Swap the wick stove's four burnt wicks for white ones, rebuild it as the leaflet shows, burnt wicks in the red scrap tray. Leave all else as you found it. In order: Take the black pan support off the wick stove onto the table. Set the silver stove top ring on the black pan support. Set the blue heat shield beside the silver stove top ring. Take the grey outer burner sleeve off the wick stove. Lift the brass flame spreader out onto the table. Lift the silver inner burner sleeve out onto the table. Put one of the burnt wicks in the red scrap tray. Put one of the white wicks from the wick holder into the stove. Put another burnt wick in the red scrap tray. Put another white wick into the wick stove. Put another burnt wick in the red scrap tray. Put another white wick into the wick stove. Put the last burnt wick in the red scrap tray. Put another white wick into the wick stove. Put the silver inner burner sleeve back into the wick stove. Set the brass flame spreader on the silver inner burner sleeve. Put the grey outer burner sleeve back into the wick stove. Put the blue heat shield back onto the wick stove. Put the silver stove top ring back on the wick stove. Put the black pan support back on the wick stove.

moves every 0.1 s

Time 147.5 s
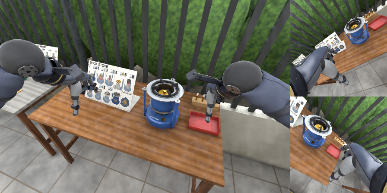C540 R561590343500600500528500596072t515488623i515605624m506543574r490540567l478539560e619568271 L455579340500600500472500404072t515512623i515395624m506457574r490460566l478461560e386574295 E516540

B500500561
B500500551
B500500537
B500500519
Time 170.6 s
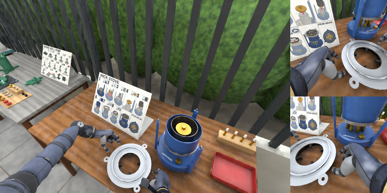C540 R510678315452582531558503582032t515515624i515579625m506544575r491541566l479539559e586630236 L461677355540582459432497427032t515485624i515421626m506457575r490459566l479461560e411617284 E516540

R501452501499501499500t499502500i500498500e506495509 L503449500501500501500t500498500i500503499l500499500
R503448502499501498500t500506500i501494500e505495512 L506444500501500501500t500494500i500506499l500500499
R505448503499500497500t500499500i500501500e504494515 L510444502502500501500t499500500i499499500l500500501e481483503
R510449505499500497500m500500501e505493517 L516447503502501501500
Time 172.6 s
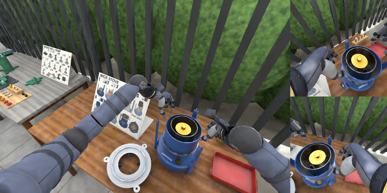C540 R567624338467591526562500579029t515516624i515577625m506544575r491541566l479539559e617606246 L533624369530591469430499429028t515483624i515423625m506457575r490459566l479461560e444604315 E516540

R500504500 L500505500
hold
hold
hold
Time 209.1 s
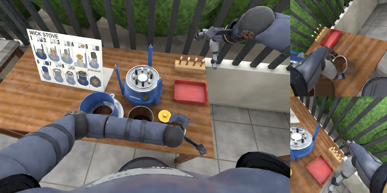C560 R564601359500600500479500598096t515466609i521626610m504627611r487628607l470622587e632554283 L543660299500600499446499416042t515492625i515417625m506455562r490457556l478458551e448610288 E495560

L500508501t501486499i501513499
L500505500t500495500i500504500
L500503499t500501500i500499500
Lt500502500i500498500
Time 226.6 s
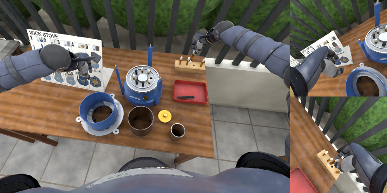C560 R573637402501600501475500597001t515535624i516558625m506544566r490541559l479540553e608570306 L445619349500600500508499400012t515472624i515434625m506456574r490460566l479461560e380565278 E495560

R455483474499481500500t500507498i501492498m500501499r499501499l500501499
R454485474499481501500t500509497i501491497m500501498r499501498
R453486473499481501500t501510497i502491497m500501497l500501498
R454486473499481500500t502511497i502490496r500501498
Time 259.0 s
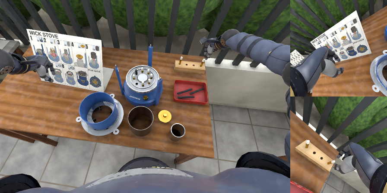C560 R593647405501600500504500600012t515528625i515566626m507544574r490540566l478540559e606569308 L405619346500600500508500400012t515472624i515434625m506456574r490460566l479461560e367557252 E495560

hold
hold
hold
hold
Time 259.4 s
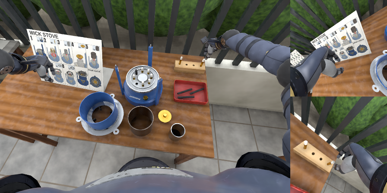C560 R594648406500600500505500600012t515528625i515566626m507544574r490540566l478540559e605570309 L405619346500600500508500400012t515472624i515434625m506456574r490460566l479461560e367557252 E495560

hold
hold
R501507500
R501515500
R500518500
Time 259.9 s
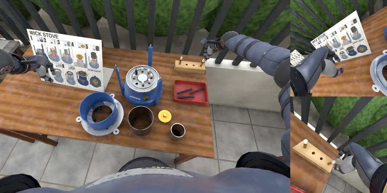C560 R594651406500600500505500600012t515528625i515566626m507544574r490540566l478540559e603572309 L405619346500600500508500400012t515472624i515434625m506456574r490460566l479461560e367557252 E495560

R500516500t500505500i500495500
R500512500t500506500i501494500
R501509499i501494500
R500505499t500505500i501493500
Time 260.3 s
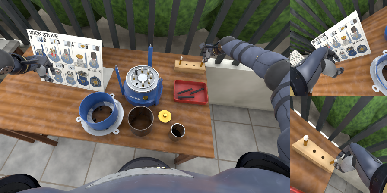C560 R594657406500600500505500600005t515533625i516561626m507544574r490540566l478540559e600576309 L405619346500600500508500400012t515472624i515434625m506456574r490460566l479461560e368557252 E495560

Rt499505500i500494500
Rt500505500i501493500
Rt500504498i500495498
Rt501508497i501491496m500500498r500500498l501500499
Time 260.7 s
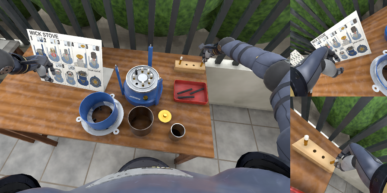C560 R594657406500600500505500600001t515534625i516558627m507544574r490540566l478540559e600576309 L405619346500600500508500400012t515472624i515434625m506456574r490460566l479461560e368557252 E495560

Rt502512495i502488494m500500497r500500497l501500497
hold
Rt502513496i502488496m500500497r500500497
R500498500m500500497r500500497l500500498
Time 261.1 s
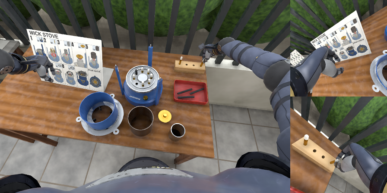C560 R594657406500600500505500600000t515535624i516557625m507544571r490540563l479540556e600576309 L405619346500600500508499400012t515472624i515434625m506456574r490460566l479461560e367557252 E495560

R500491500m500500497l500500498e505491501
R500481500t501512497m500500497r500501497l500501498
R500471500
R498465499m500500497r500501497l500501498
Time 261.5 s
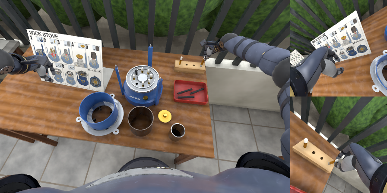C560 R594650406500600500505500600000t515536624i516557626m507544567r490541559l478540554e604571309 L405619346500600499508499400012t515472624i515434625m506456574r490460566l479461560e368557252 E495560

R487466494
R474472487499501500500m500500497r500501498l500501498
R464476482499502500500
R459478480m500501497r500501499l500501498e509485496
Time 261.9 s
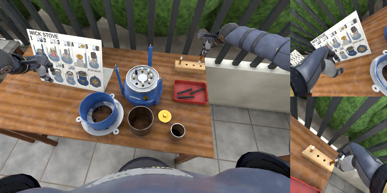C560 R587639403500600500506500600000t515536625i516557626m507544565r490541557l478541552e611563306 L404619346500600499508499400012t515472624i515434625m506456574r490460566l479461560e367557252 E495560

R456480479500501500500e504487500
R455482479500502501500
R455483478r500501499
R455483478499501500500
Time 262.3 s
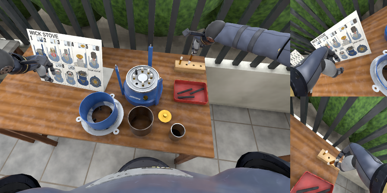C560 R568630394500600501509499600001t515536625i516557626m507545563r490542556l478542551e612559306 L405619346500600499508499400012t515472624i515434625m506456574r490460566l479461560e368557252 E495560

R455484478499501500500
R455484479499502500500e487494511
R455485479e485493512
R454485478500501500500e482495513
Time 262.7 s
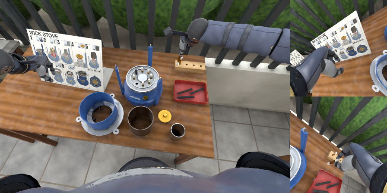C560 R546622383500600500511500599001t515536625i516557626m507545563r490543556l478542550e607557310 L405619346500600499508499400012t515472624i515434625m506456574r490460566l479461560e367557252 E495560

R454486478500502500500e479496514
R454486478
R454488478499501500500
R454489478499501500500
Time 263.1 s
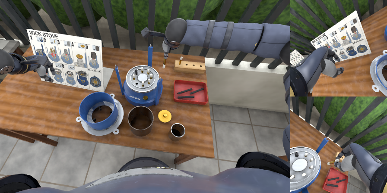C560 R527616374500600500513500599001t515536625i516557626m507545563r490543556l478542550e597556316 L405619346500600499508499400012t515472624i515434625m506456574r490460566l479461560e367557252 E495560

R453492477499502500500e466498515
R453494477e464498514
R454499477500501500500e462503512
R456505479500501500500e460506510
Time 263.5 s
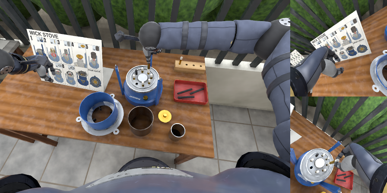C560 R509614365500600500515500599001t515536625i516557626m507545563r490543556l478542550e582556322 L405619346500600500508499400012t515472624i515434625m506456574r490460566l479461560e368557252 E495560

R463513482500502500500
R472519486
R484522491
R493520496
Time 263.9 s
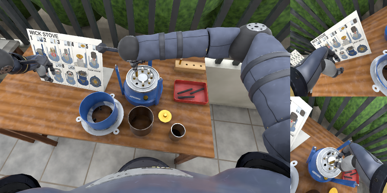C560 R494621358500600500517500598001t515536625i516557626m507545563r490543556l478542550e570561324 L405619346500600500508499400012t515472624i515434625m506456574r490460566l479461560e368557252 E495560

R498513499
hold
hold
R500500499500501500500
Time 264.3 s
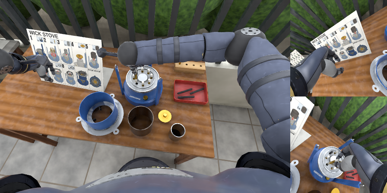C560 R493624358500600500517500599001t515536625i516557626m507545563r490543556l478542550e569563324 L405619346500600500508500400012t515472624i515434625m506456574r490460566l479461560e367557252 E495560

hold
R500500500500500500500
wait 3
R501502500499500500500
R502504501
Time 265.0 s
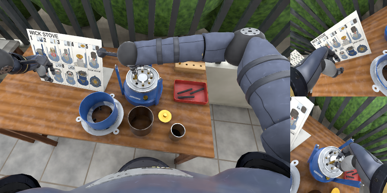C560 R493625358500600499518501598001t515536625i516557626m507545563r490543556l478542550e569563324 L405619346500600500508500400012t515472624i515434625m506456574r490460566l479461560e368557252 E495560

R501504501499500500500
R500503501
R500505500
R500508500
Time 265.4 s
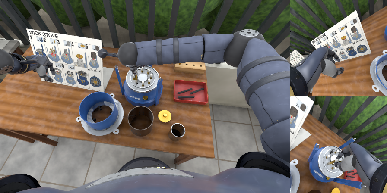C560 R494627358500600498518502598001t515536625i516557626m507545563r490543556l478542550e569564324 L405619346500600500508500400012t515472624i515434625m506456574r490460566l479461560e368557252 E495560

R500510500
R500514499e498504499
R501521499
R501526500
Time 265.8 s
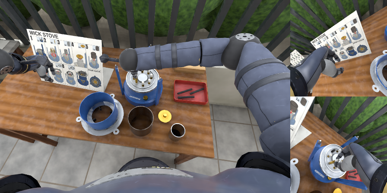C560 R494633358500600498518502598001t515536625i516557626m507545563r490543556l478542550e568567323 L405619346500600500508500400012t515472624i515434625m506456574r490460566l479461560e368557252 E495560

R500526500
R500522500
R500516500
R500510500
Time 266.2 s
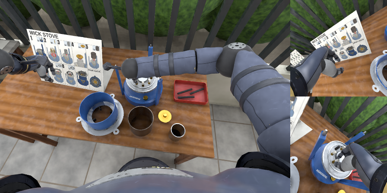C560 R494643358500600498518502598001t515536625i516557626m507545563r490543556l478542550e567573322 L405619346500600499508499400012t515472624i515434625m506456574r490460566l479461560e368557252 E495560

R500505500
hold
hold
hold
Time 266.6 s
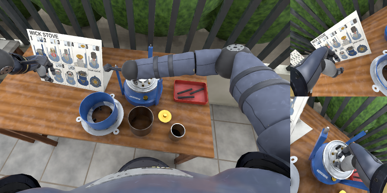C560 R494644358500600498518502598001t515536625i516557626m507545563r490543556l478542550e566574321 L405619346500600500508500400012t515472624i515434625m506456574r490460566l479461560e368557252 E495560

R500500499t500506498i501493498
R500501499t500499500i500499500
Rt500498500i500501500
Rt500497500i500503500
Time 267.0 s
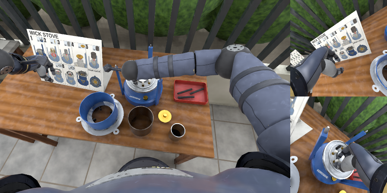C560 R494645358500600498518502598004t515533625i516558626m507545563r490543556l478542550e566574321 L405619346500600500508500400012t515472624i515434625m506456574r490460566l479461560e368557252 E495560

Rt500497500i499504500
Rt500493500i499508500m500500502r500499502l500499501
Rt500495500m500497504r500497503l501498505
Ri500504500m500499505r500498506l500498504
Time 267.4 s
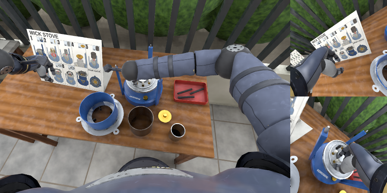C560 R494645358500600498518502598012t515528625i515566626m507544565r490541558l478540553e566574321 L405619346500600500508500400012t515472624i515434625m506456574r490460566l479461560e368557252 E495560

Rm499499507r500499504l501498506
Rm499500506r500500503
Rm500501504r500501504l501499504
R501498500i500499499m500500502
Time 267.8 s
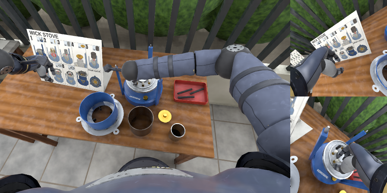C560 R494645358500600498518502598013t515527625i515566626m506543571r490540562l479539558e566574321 L405619346500600500508500400012t515472624i515434625m506456574r490460566l479461560e368557252 E495560

R501490500m500500502r500500502e500492503
R500481501500499500500m500500502r500500502l500500501
R500474504500495500500m500500502r500499501
R500472509500490500500
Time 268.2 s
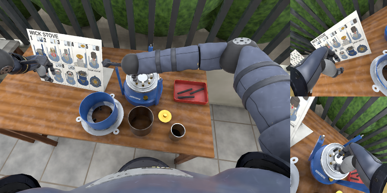C560 R494636359500600499513501599012t515527625i515566625m506544574r490540566l479539559e568569323 L405619346500600500508499400012t515472624i515434625m506456574r490460566l479461560e368557252 E495560

R500477519501486500500
R498485527501484500500e508486502
R499496531500484500500e503490502
R499505529500485500500
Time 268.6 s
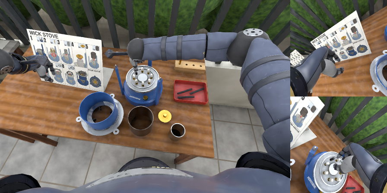C560 R493631369501600499492501600012t515527625i515566625m506543574r490540566l479539560e571563324 L405619346500600500508500400012t515472624i515434625m506456574r490460566l479461560e367557252 E495560

R499511519501488501500
R499513508501491501500
R500508502
hold
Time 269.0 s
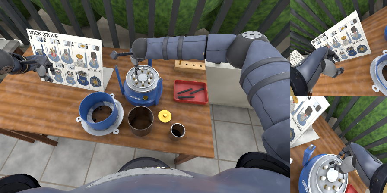C560 R493635374500600500479500598012t515527625i515566625m506543574r490540566l479539560e571565323 L405619346500600500508500400012t515472624i515434625m506456574r490460566l479461560e367557252 E495560

R500501500500500500500
hold
hold
hold
hold
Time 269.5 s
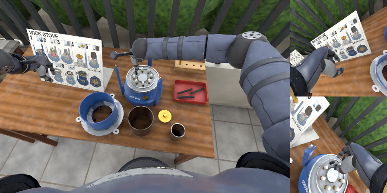C560 R493635374500600500479500598012t515527625i515566625m506543574r490540566l479539560e572565323 L405619346500600500508500400012t515472624i515434625m506456574r490460566l479461560e368557252 E495560

R501507499
R501514499
R501517499
R500515500t500505500i500497500
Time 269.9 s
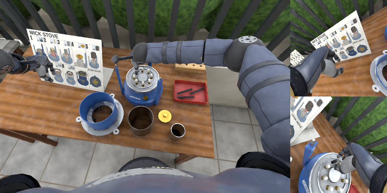C560 R493641374500600500479500598012t515527625i515566625m506543574r490540566l479539560e571568322 L405619346500600500508499400012t515472624i515434625m506456574r490460566l479461560e368557252 E495560

R500512500t500506500i500496500
R500509500t500506500
Rt500506500i500496500
Rt500505500i500496500
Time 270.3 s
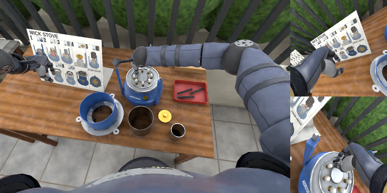C560 R493644374500600500479500598003t515535625i516561625m506543574r490540566l479539560e570570322 L405619346500600500508500400012t515472624i515434625m506456574r490460566l479461560e368557252 E495560

Rt500505499i500496500
Rt500502500i500499500
Rt501505498i501496498
Rt501509497i501491497m500500497r500500498l501501498
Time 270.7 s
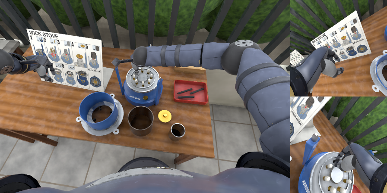C560 R493644374500600500479500598000t515536625i516560625m506544574r490540566l479539560e570570322 L405619346500600500508500400012t515472624i515434625m506456574r490460566l479461560e368557252 E495560

Rt501512496i502489496r500500497
Rm500500497l501500497
R500499499m500500497r500500497l500500497
R500491499m500500497r500500497e501492502
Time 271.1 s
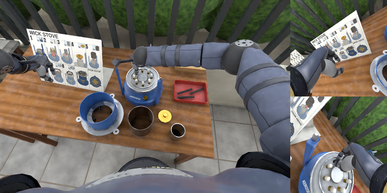C560 R493644374500600500479500598000t515537624i516559625m506544571r490540562l479539556e570570322 L405619346500600500508499400012t515472624i515434625m506456574r490460566l479461560e368557252 E495560

R500480500m500500497l500500498e504486503
R500467501m500500497r500500497l501501498e505481504
R501458500e507477504
R501450500500499498500m500500497r500501497l500501498e507471504
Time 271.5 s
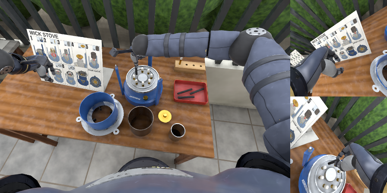C560 R493629374500600500479500598000t515537624i516559625m507544567r491540559l479540554e572563323 L405619346500600500508499400012t515472624i515434625m506456574r490460566l479461560e368557252 E495560

R503450499501499496500e506472503
R512461498501499495500m500500497l500500498e510476501
R525478496501498494500e519481498
R538497494502498493500m500501498r499501499l500501499
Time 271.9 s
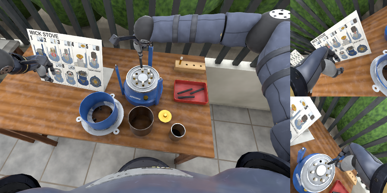C560 R501615373508600503477499597000t515537624i516559625m507544564r491541557l479540552e578552324 L405619346500600499508499400012t515472624i515434625m506456574r490460566l479461560e368557252 E495560

R547510493502498492500
R550516493502498492500
R550517493502498491500t502511496r500501499l500501499
R549518493502498491500e530501487
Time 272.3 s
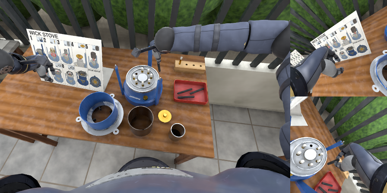C560 R522621370520598506474499597000t515537624i516559625m507545563r490542556l478542551e592553319 L405619346500600500508500400012t515472624i515434625m506456574r490460566l479461560e367557252 E495560

R549518493502498491500e532498485
R550517493502498492500e530499484
R550517493502498492500
R550517493502498492500
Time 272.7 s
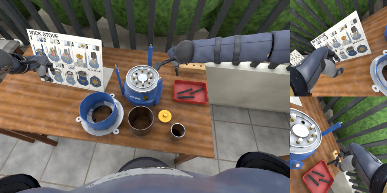C560 R544629367532594510471499596000t515537624i516559625m507545563r490542556l478542551e605553312 L405619346500600500508500400012t515472624i515434625m506456574r490460566l479461560e367557252 E495560

R550518492502498491500
R549518493503498491500e525502480
R547520493503498492500e523502480
R540528494502499492500e514509486
